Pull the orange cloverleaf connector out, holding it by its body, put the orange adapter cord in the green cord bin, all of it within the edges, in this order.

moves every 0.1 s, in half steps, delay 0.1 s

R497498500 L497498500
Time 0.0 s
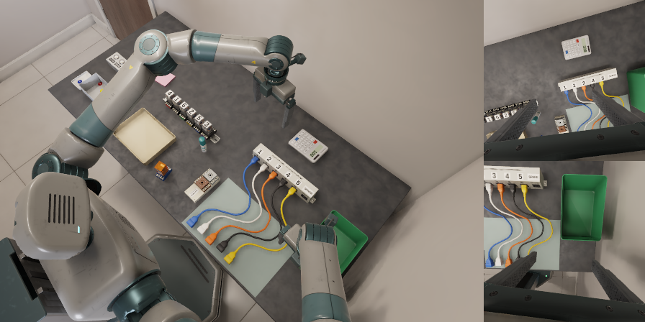C564 R540741284500600500565500424128e520623217 L524723401500600500564500424128e439665411

B500503504
B498511516
B496523532
B494534547
B492543560
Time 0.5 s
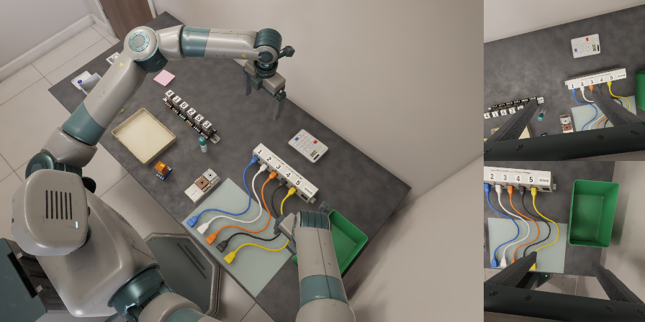C564 R536741295499600501569501428128e520623226 L512723412499600501569501427128e430665416

B490549569
B489552573
B489552574
L500496492 B490549571
B491544563
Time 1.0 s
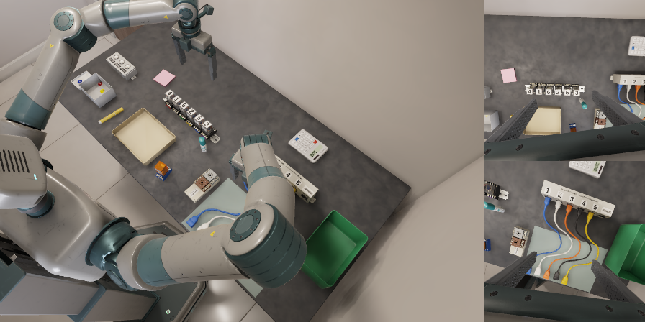C564 R504741345500600500585500447128e508623270 L453723452500600500585500447128e375665434

B493536551
B495527538
B498515522
hold
hold
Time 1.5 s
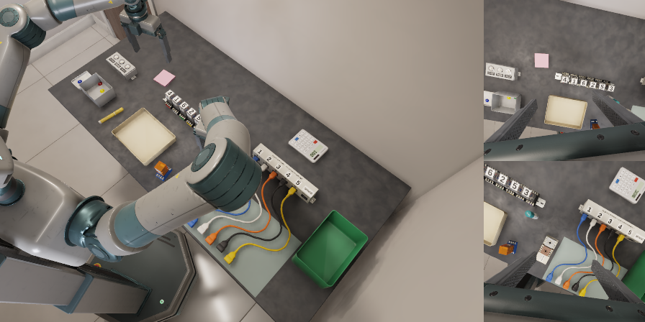C564 R481740368501600500591499460128e494623299 L415723467501600500591499459128e336665439

hold
hold
hold
hold
hold
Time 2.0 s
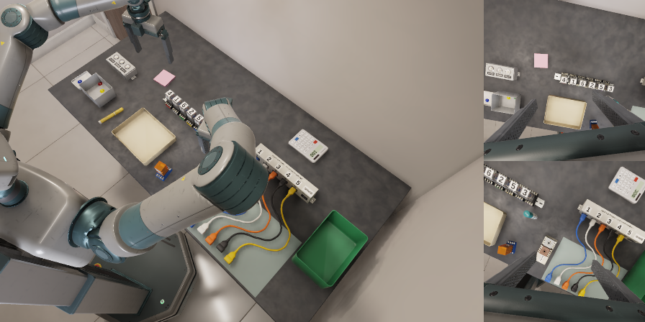C564 R483741368500600500591500459128e494623299 L417723466500600500591500459128e337665439

hold
hold
hold
hold
hold
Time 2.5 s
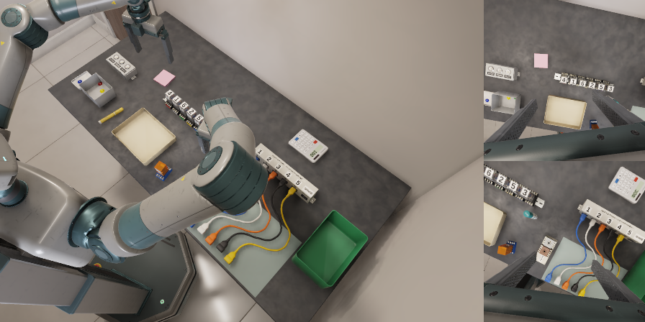C564 R483741368500600500591500459128e494623299 L417723466500600500591501459128e337665439

R508506500500502500493e520520503
R527516502500506500477e541542496
R555534505500512500500e567574491
R582550506500518500482e568580495
R600562508500524500500e559576503
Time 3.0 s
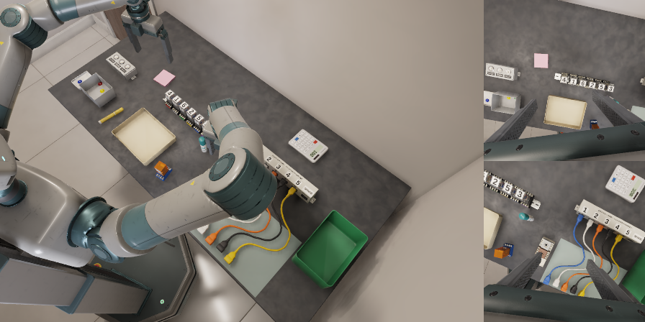C564 R488744368500600500590500456091e499628298 L417723466500600500591500459128e337665439

R610570509501526499483e548566515
R610578509500526497500e542564523
R610588509500526497485e539566531
R605596509500524497500e538570538
R600604508500522497490e536572543
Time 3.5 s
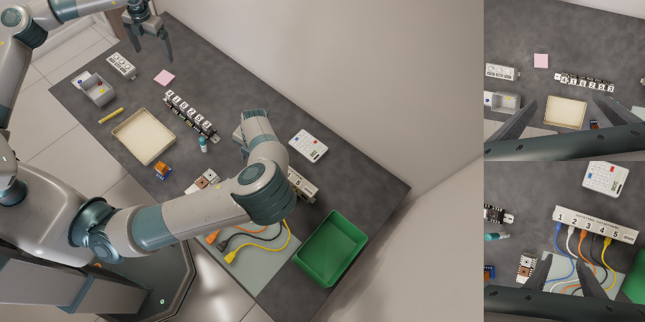C564 R509759371499600500581500441055e509642299 L417723466500600500591500459128e336665439

R589604508501520499500e534572546
R575598505501518499500
R551574503
R528550500
hold
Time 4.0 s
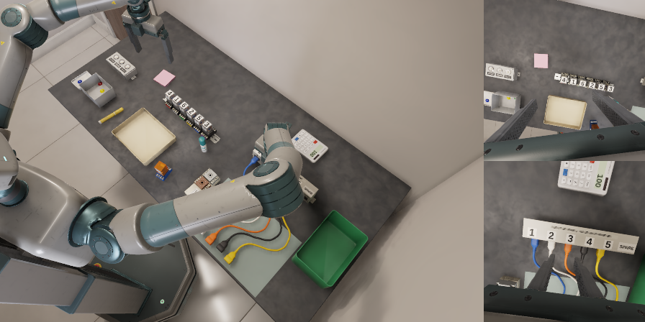C564 R525778372499600499573500432045e516655306 L417723466500600500591501459128e336665439

hold
hold
hold
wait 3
R496496499
R496494499
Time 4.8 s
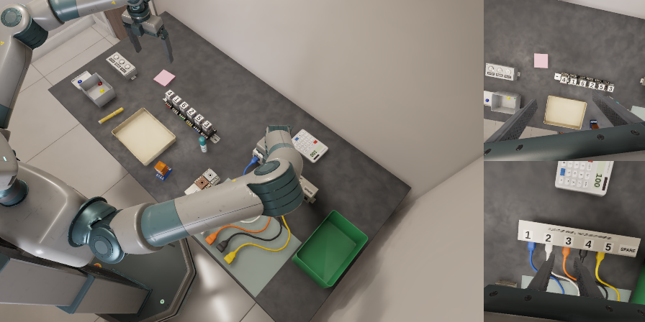C564 R526780372500600500573500432045e517657307 L417723466500600500591500459128e336665439

hold
hold
hold
R500510500500502500493
R503524503
R508546506
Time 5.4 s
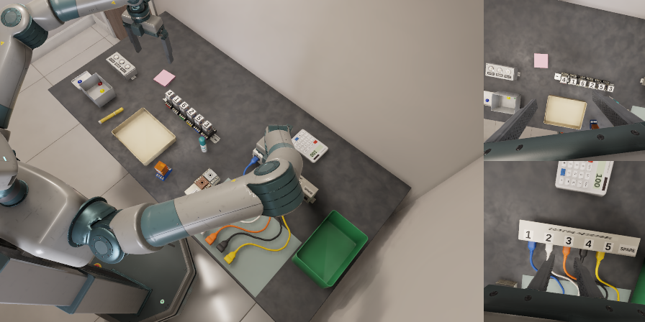C564 R526780372500600500573500432041e516657307 L417723466500600500591500459128e336665439

R513562507
R511570506
R507568504501500499500
R503552500
R499536499
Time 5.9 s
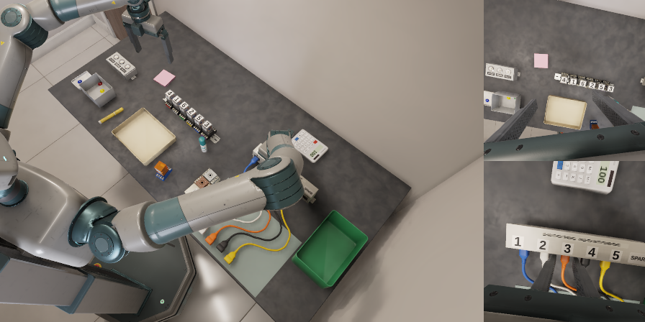C564 R528792373499600500573500431038e518664313 L417723466500600500591501459128e336665439

R499518499
hold
hold
R499498499499500499462
hold
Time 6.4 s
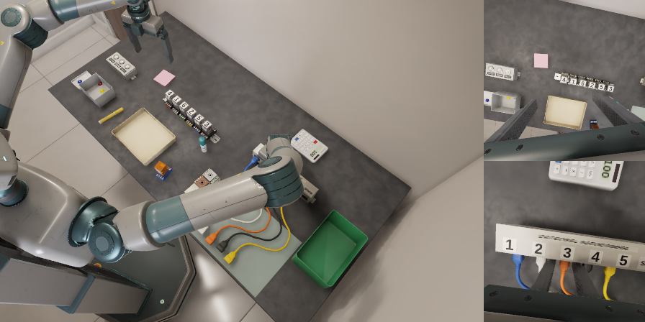C564 R529797373500600500572500431038e519667315 L417723466500600500591500459128e336665439

hold
hold
R496498499
R493498496
R489498491
R485498487500500500500
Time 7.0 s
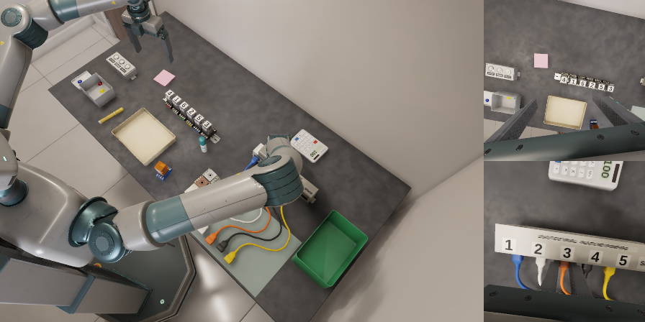C564 R529797373501600500572499431021e519667315 L417723466500600500591500459128e336665439

R478498480
R472498474
R465496467
R464496466
R469496471
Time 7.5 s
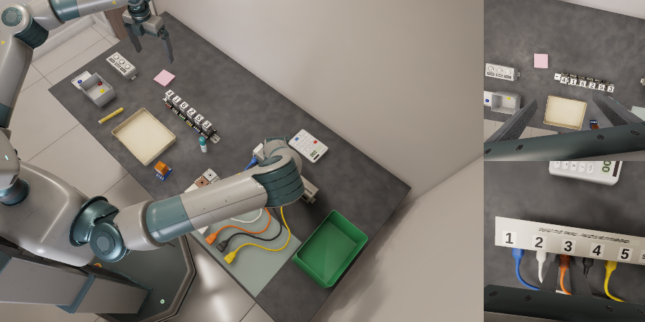C564 R526797370501600500572499431021e518665314 L417723466500600500591500459128e336665439

R483498483
hold
hold
hold
hold
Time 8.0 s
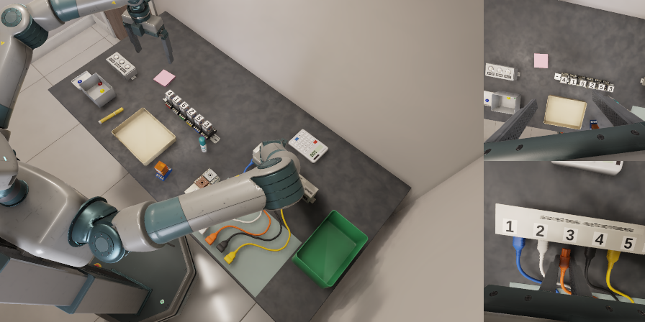C564 R523797368500600500572500431021e518664312 L417723466500600500591501459128e336665439

hold
R493482496
R490464493501500499500
R490430493e489458472
R490400493e485444459
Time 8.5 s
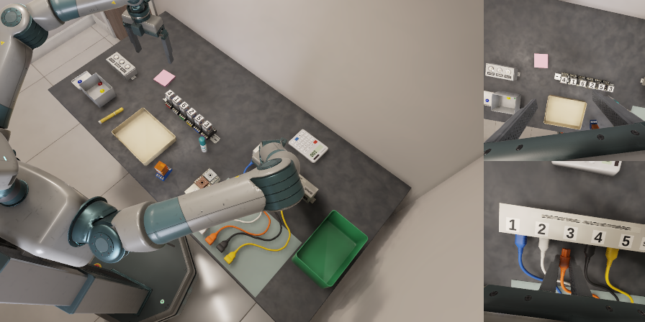C564 R523794367501600500572500431021e518663311 L417723467500600500591500459128e336665439

R487376490501500499500e479434445
R482366484e475430435
R468364473503500497500
R456366461504500496500
R445370450506500492500
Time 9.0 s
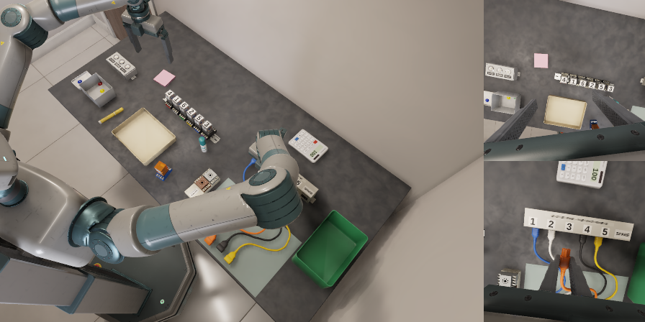C564 R520771364502600503572500431021e514649299 L417723466500600500591500459128e336665439

R438374443506500492500
R433378440506500492500e443426402
R430380437507500493500e436432400
R430382437509500492500
R430382437509500492500
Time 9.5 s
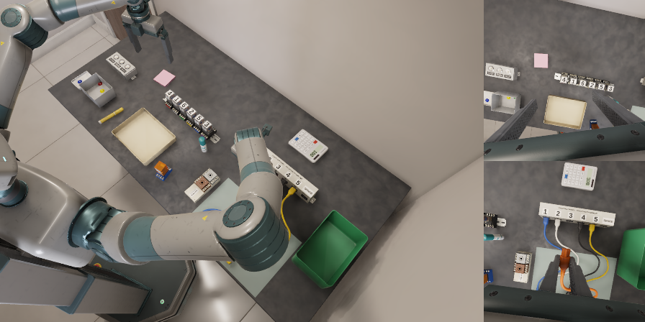C564 R508746354508599508573500431021e503634278 L417723466500600500591500459128e336665439

R431378439509500492500e434468385
R437376442506500492500e444488386
R445370450506500494500
R458366460504502496500e460506413
R480366472503504497500e471512433
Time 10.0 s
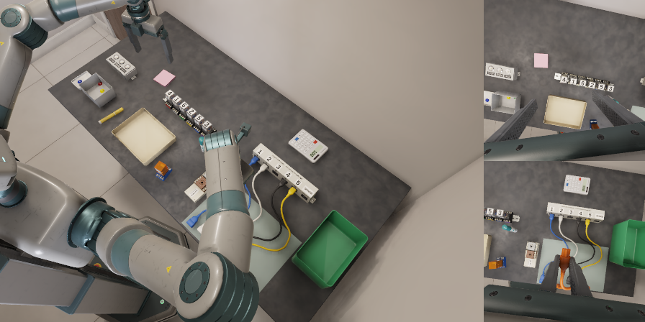C564 R496722343514598515573500431021e490628254 L417723466500600500591500459128e337665439

R507370479503508494500e476508453
R543382481504516493500e476500464
R574394478507526490500e476498470
R599408473510534487500e496516470
R616418467511540483500e502520473
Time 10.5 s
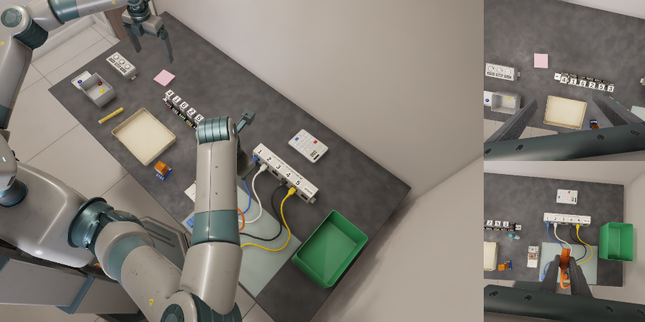C564 R502699338519597517566500425021e484629242 L417723466500600500591500459128e337665439

R628424464511542480500e499512482
R635428463511544477500e487494493
R636426461510544476500
R635426460509546475500e497490508
R636428459507546476500e511500514
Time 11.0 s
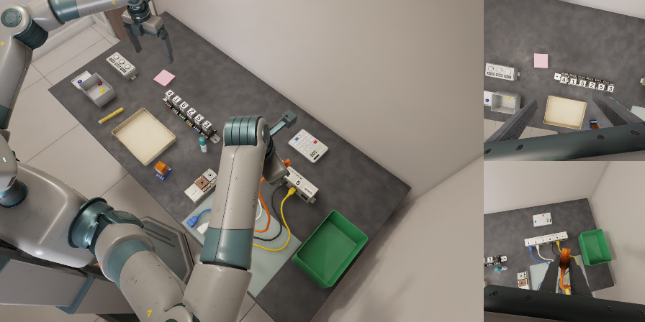C564 R527685332535592517542501409021e483632238 L417723466500600500591500459128e337665439

R638432457506546475500e515496524
R642438456506546475500e510486533
R642442456504546473500
R639448456502546473500
R638452454500546472500
